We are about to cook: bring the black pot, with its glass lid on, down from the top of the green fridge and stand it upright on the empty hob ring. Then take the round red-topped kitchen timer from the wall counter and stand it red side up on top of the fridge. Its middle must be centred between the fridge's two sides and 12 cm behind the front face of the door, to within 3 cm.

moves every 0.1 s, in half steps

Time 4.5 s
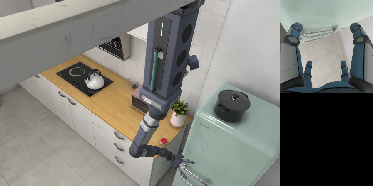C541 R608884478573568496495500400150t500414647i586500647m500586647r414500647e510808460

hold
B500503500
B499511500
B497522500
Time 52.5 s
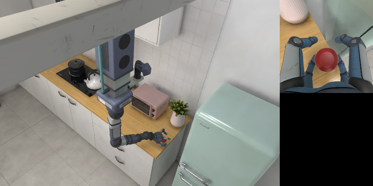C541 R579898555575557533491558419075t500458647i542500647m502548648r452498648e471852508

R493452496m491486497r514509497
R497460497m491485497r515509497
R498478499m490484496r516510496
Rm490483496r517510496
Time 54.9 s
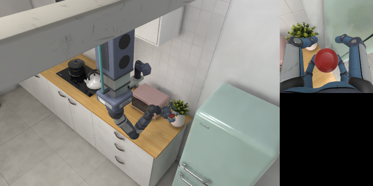C541 R588817559578553533493560420073t500458647i542500647m503546647r454497647e510842525

R578394532m481466488
R582398533m480466487r532520488
R582398533m480465487r533520488
R576394531
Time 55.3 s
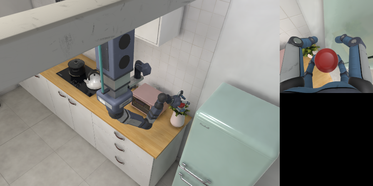C541 R606794566578554533493560420073t500458647i542500647m503546647r454497647e533822535

R567386526m479464486r534521487
R556380523m479463486r535521487
R548376520500500500500m479463485r535522486
R542374518m478462485r536522486
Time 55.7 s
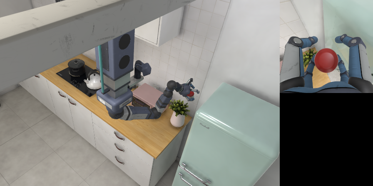C541 R619768572577554533492559420072t500458647i542500647m503546647r454497647e547796541

R539372515499500502500m478462484
R532376513m477461484r537523485
R526384511499500502500m477461483r538523485
R518406508m477460483r538523484
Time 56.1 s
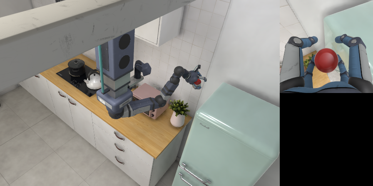C541 R625745574577556532491559420072t500458647i542500647m503546647r454497647e552767543

R511430506500500500500m476460482r539524484
R506460502m476459482r539524483
Rm476459481r540524483
Rr541525482
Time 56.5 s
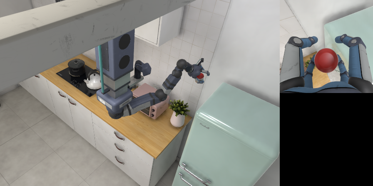C541 R627732575576556532491558419072t500458647i542500647m503546647r454497647e551755542

Rm475459481
Rr541525481
Rm474459480r541526481
B501499500
Rm473459480r542527480 B501497500
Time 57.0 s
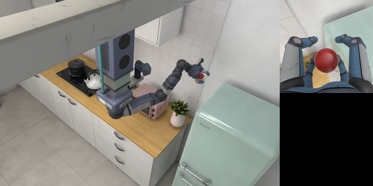C541 R627732575576556532491559419072t500458647i542500647m503546647r454497647e551756542

B502495500
Rm472459480 B502494500
B503494500
B503493500
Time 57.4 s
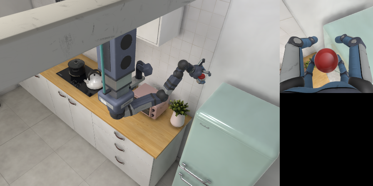C541 R630732574576556532491559419072t500458647i542500647m503546647r454497647e554756542

B503492500
R500498500 B504491500
B504491500
B504490500
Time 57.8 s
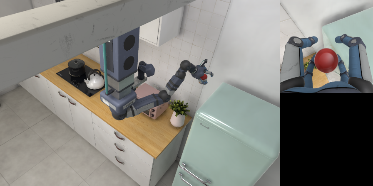C541 R634732573576556532491559419072t500458647i542500647m503546647r454497647e557756540

B504490500
B504491500
B503492500
R500500500 B503492500
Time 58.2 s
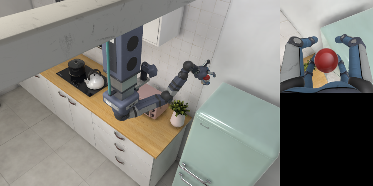C541 R638732572576556532491559419072t500458647i542500647m503546647r454497647e562756539

B503493500
B503494500
B502495500
B502496500
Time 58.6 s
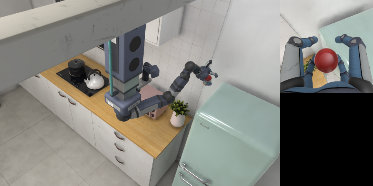C541 R641732571576556532491559419072t500458647i542500647m503546647r454497647e564756538

B501497500
hold
hold
B501499500
